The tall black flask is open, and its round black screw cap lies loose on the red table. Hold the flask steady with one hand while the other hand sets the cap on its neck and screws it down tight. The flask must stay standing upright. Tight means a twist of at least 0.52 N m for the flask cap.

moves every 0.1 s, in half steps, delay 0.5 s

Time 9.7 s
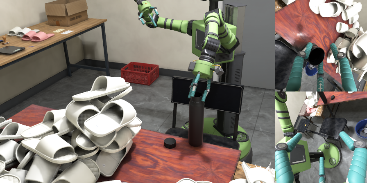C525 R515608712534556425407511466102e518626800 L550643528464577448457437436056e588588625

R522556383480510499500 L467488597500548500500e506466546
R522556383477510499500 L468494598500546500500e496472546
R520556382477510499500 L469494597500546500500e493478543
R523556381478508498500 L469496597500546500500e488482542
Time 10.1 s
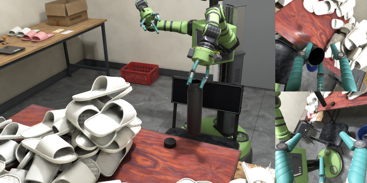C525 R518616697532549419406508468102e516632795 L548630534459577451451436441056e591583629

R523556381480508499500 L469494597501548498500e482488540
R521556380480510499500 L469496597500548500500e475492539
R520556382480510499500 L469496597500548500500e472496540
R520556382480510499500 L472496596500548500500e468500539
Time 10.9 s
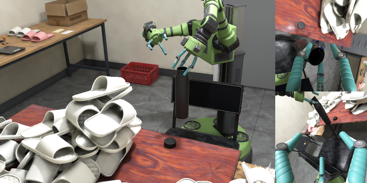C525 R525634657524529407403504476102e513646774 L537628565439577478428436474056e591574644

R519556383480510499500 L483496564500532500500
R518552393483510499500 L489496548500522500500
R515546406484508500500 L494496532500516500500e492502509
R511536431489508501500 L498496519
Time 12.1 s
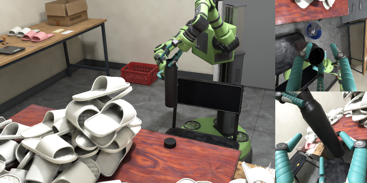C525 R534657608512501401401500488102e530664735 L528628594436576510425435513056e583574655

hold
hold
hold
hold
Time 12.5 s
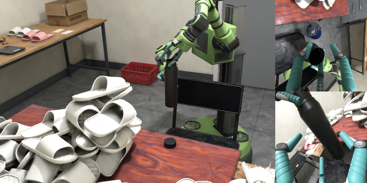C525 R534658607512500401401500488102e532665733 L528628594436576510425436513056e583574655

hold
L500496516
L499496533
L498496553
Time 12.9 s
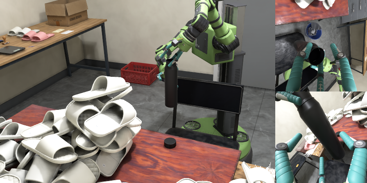C525 R534658607512500401401500488102e532665733 L528628594436576510425436513056e583574655

L497494563
L496494567
L496496564
L497496554
L498496543
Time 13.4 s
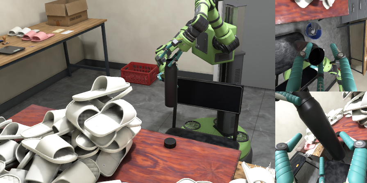C525 R534658606512500401401500488102e532665733 L528628596436576510425435512056e583573657

L500496526
hold
hold
R502500501500500500470
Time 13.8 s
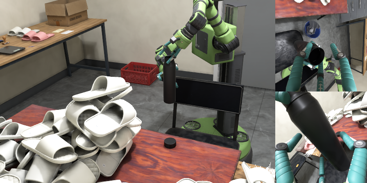C525 R534658607512500401401500488102e532665733 L527628606436576510425435512056e583572667

L502496501
hold
hold
hold
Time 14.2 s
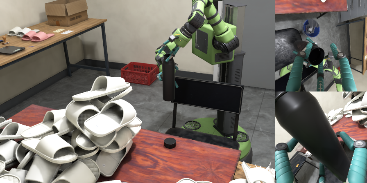C525 R534658607512500401401500488102e532665733 L526628612436576510425436512056e583571672

hold
hold
hold
hold
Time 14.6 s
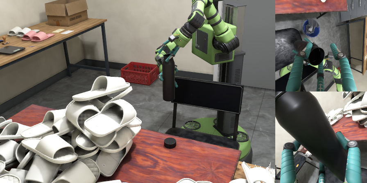C525 R534658607512500401401500488087e532665733 L526628612436576510425436513056e583571672

hold
hold
hold
hold
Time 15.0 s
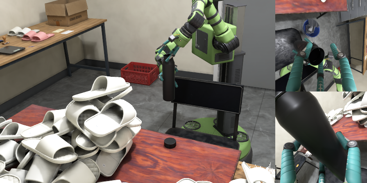C525 R534658607512500401401500488087e532665733 L526628612436577510425436513056e583572672

hold
L502496501500500500500
hold
hold
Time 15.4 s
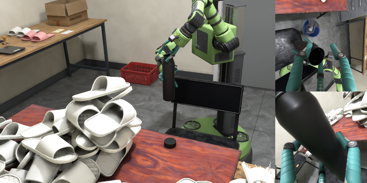C525 R534658607512500401401500488087e532665733 L526628612437577510424436513056e583572672

hold
hold
hold
hold
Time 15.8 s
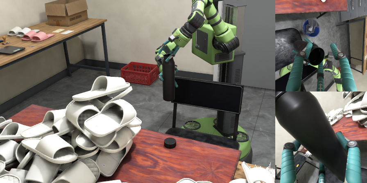C525 R534658607512500401401500488087e532665733 L526628612437577510424436513056e583572672

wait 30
L502496501500500500536
hold
hold
hold
hold
hold
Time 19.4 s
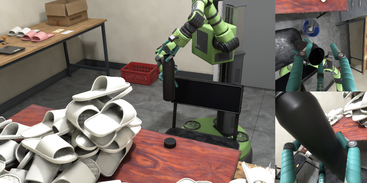C525 R534658607512500401401500488087e532665733 L526628612437577511424436513056e583571672

L504492501
L513472500
L523448488500496500500
L531430466500492500500
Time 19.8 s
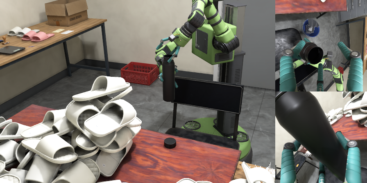C525 R534659607512501401401500488087e532665733 L526627612436576511425436513092e583571672

L529434436500484500500
L520458400500474500500
L508492374500466500500e493514424
R498498499 L501522361500460500500e485524418
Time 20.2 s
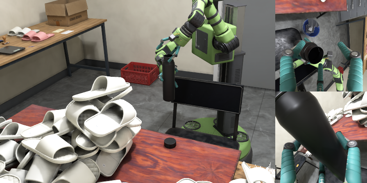C525 R534659607512500401401500488087e532665733 L527626612437577511424436513092e583571672

L498544364500456500500
L499566372499456502500
L499586388499456502500
L499602401499456502500
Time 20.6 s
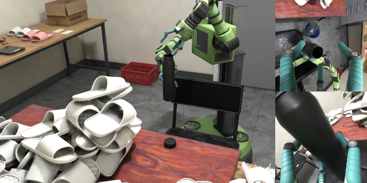C525 R534658607512500401401500488087e532665733 L531616603436577506424436507092e585570667

L500614412497458500500
L501622420498458499500
L502626426498460499500
L503628427500460500500e465560458
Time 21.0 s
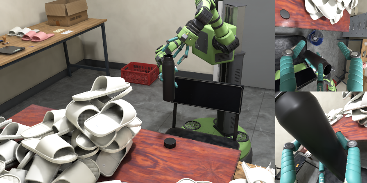C525 R534659607512500401401500488087e532665733 L531621581437577491424436488092e582575654

L502628429499460502500e467564455
L502628429499460502500e469572453
L503628430498460499500e467580455
L502626432498460499500
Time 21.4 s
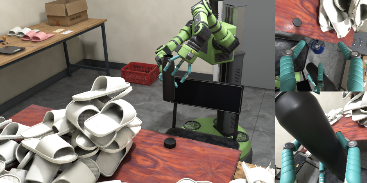C525 R534658607512500401401500488087e532665733 L531639565440577476429436471092e576583646

L503616437498464499500
L502598447499470502500
L502572460499478502500
L502548476499484502500
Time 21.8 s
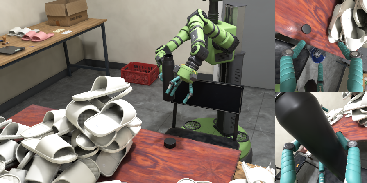C525 R534658607512500401401500488087e532665733 L531660552447577464437436456092e570593639

L500526487
L501512496
hold
hold
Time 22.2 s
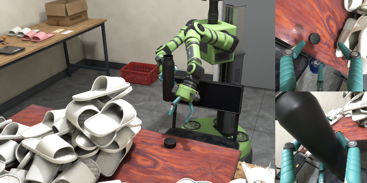C525 R533659607512500401401500488087e532665733 L531679541456577454447436444092e566608632

hold
hold
hold
hold
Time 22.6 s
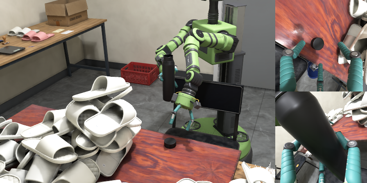C525 R534658607512500401401500488087e532665733 L531686538459577450452436441092e565613629

hold
hold
L491510498
L481524492
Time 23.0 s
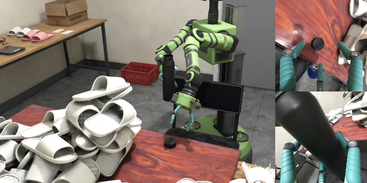C525 R534658607512500401401500488087e532665733 L531686538459576450452436441092e565613629

L469542484
L461554475
L460558470
L466558466
L475546471
L482536478
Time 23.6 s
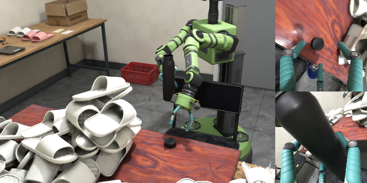C525 R534658607512500401401500488087e532665733 L530687538459576450452436441092e565615629

L487520487
L495508493
hold
L500498500500500500460
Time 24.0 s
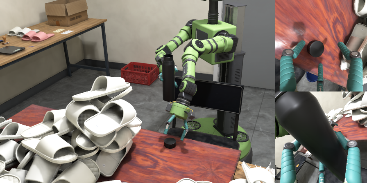C525 R534658607512500401401500488087e532665733 L524697533459577450451436441092e565628624

L502498501500500500460
L502498501500500500460
L502498501500500500472
hold
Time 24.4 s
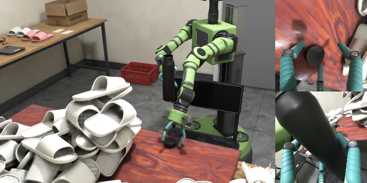C525 R534658607512500401401500488087e532665733 L521701530459577450452436441092e568636621

hold
hold
hold
hold
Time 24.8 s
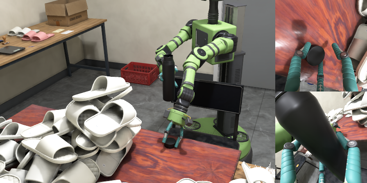C525 R534658607512500401401500488087e532665733 L521701530459577450452436441062e568636621

hold
hold
hold
hold
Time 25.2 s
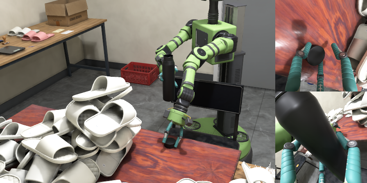C525 R534658607512500401401500488087e532665733 L521701530459577451451436441061e568636621

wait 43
L503478503
L506456508
L510422516500502500500
L515400526500504500500
L518384541500512500500
L522380555500520500500
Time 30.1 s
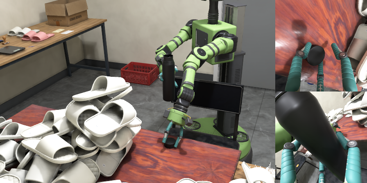C525 R534658607512500401401500488087e532665733 L521701530459577450451436441061e568636621

L525380567500530500500
L524382574500534500500e524378546
L525384580501538498500
L523386582501540498500
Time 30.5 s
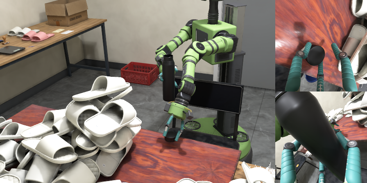C525 R534658607512500401401500488087e532665733 L522691532458576451451436441061e566627624

L525386583501540498500
L525386583501540498500
L525386583500540500500
L526386581500540500500
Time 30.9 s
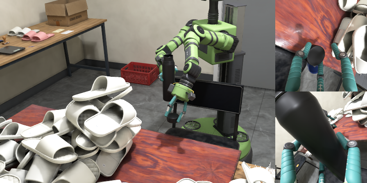C525 R534658607512500401401500488087e532665733 L526672541452576456444435449061e566607631

L526386581500540500500
L525386583501538498500
L525388586501538498500
L524390590501538498500e549450541
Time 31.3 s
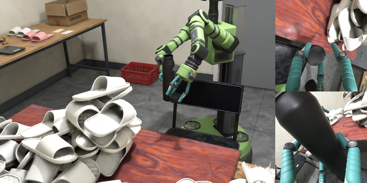C525 R534658607512500401401500488087e532665733 L530653555444576468433435463061e572590639

L525396596501538498500
L524402603500538500500
L523412610500536500500e530470558
L521422616502534501500e515478567
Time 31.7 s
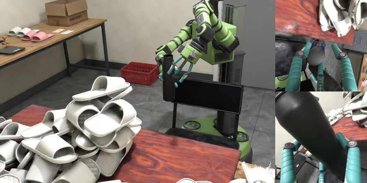C525 R534658607512500401401500488087e532665733 L534634568438576481427435478061e579579647

L517436615501532498500e511484569
L514448605501528498500
L511464584501520498500
L508476559501514498500
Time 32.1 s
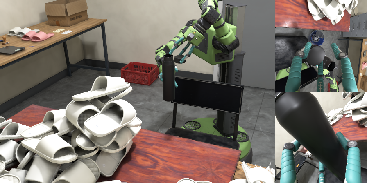C525 R534658607512500401401500488087e532665733 L538617583436577494424436494061e587571655

L505488535
hold
L501498506500502500500
hold
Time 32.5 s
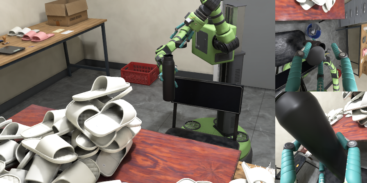C525 R534658607512500401401500488087e532665733 L541606601436576506424436508061e590568667

hold
L502498501
hold
hold
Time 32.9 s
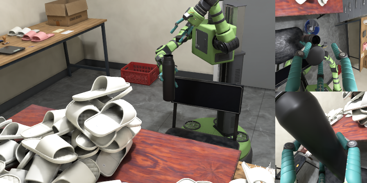C525 R534658607512500401401500488087e532665733 L542603609437577510424436512061e591567672

hold
hold
hold
hold
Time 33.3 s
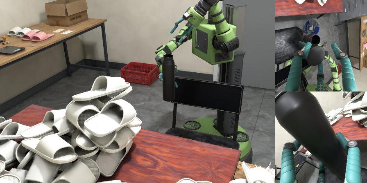C525 R534658607512500401401500488087e532665733 L542603609437577510424436513061e591567672

hold
hold
hold
hold
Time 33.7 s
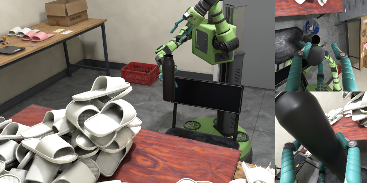C525 R534658607512500401401500488087e532665733 L542602609437577510424436512061e591567672

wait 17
L487516503502500507500
L475532505503500513500
L460552508503500515500
L452560507502500517500
L451562509503500518500
L455556507503500518500
L465546505
L473534504501498508500
L481524505501498506500
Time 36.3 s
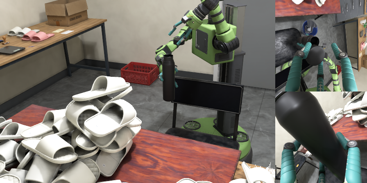C525 R534658607512500401401500488087e532665733 L539607610433573511428432512061e590568672

L486516504
L489510504e500500497
L490506502
L493506502498500496500
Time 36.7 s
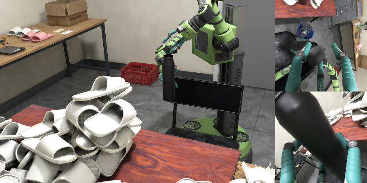C525 R534658607512500401401500488087e532665733 L531616611426566513435425511061e587569671

L496508502499502492500
L496514502497502485500
L496516502497500479500
L497518503496500476500
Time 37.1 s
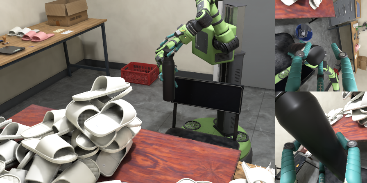C525 R534658607512500401401500488087e532665733 L528620611424564512436423510061e585570671

L497518503497500479500
L500516503496500486500
L502514501
L503508500
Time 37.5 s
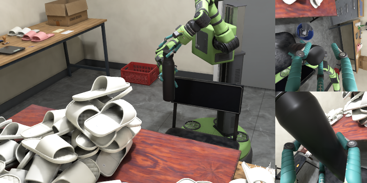C525 R533658607512501401401501488087e532665733 L527621611427567513433426511061e584571671

hold
hold
L500500500
hold
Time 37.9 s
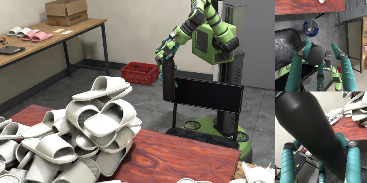C525 R534658607512500401401500488087e532665733 L526625611436576511425435512061e580573672

hold
hold
hold
L500500500499500502531
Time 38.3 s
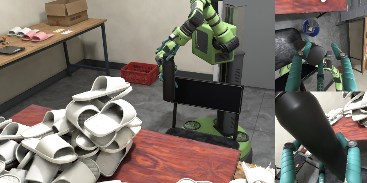C525 R534659607512500401401500488087e532665733 L526626611437577511424436512061e580573672

hold
hold
L502498501500500500500
hold
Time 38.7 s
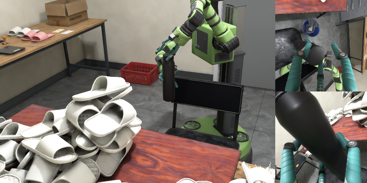C525 R534659607512500401401500488087e532665733 L526626611437577511424436512061e580573672

hold
L502498501507490495500
L502496501523468485500
L503494503540442473500
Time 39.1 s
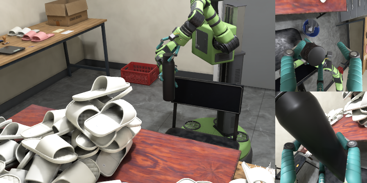C525 R534658607512500401401500488087e532665733 L526626611437577511424436512093e580573672

L503492503555414462500
L506492502560396456500
L506494502559384453500e473520501
L507496501555378452500
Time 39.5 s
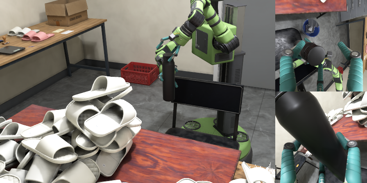C525 R534658607512500401401500488087e532665733 L526626611437577511424436511092e580573672

L507498501550372456500e472524493
L508502499543368455500
L507508501536366457500
L506512502527366458500e466534490
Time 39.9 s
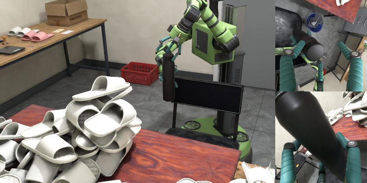C525 R534658607512500401401500488087e532665733 L527625611448585508419454463092e575577674

L506516502520364460500e472530490
L507516501512370463500e473530488
L507516501507382467500e472534487
L506512499502410476460e476530491
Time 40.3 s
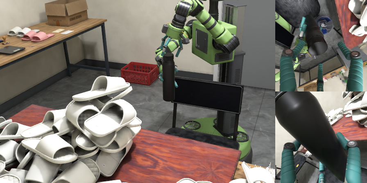C525 R534659607512500401401500488087e532665733 L528624611468595505460491409092e570581673

L503506503500444484460e485520493
L503502503499474494460
L503500503500492500464
L502500501500500500500
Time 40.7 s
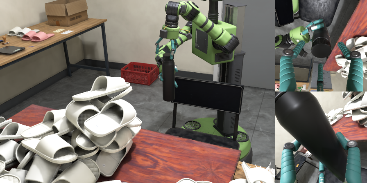C525 R534658607512500401401500488087e532665733 L529627611489599502535505406092e565587672

hold
hold
hold
hold
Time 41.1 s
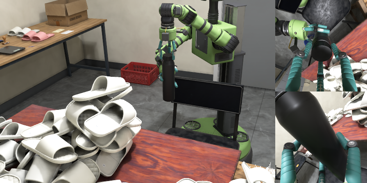C525 R533659607512500401401500488087e532665733 L530628611500600500570500428053e561591670

L500500503500532500500
L502500501500566500500
L502500501500602500500e521474497
L502502501502624501500
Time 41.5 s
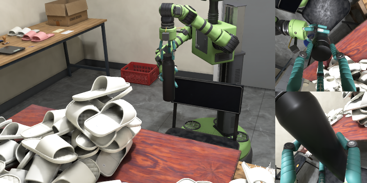C525 R534659607512500401401500488087e532665733 L530628611500600500570500428052e561591670

L502500501500636500500e529466493
L502500501500642500500
L499500502500644500500
L500502503500644500500
